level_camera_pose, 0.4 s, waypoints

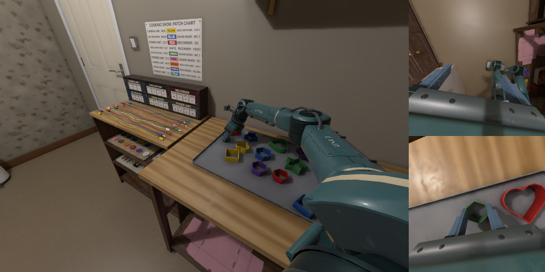R 121 445 677, -30 92 23, 60 0 80, 41. L -529 178 -62, 0 100 0, 85 0 53, 110. Base. Head -32 33. Camera 474, 0 55 84, 100 0 0
R530611419470592523560500580041 L368544234500600500585500553110 B500500500 E500500

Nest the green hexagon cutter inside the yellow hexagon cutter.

R532604418470592523560500580031
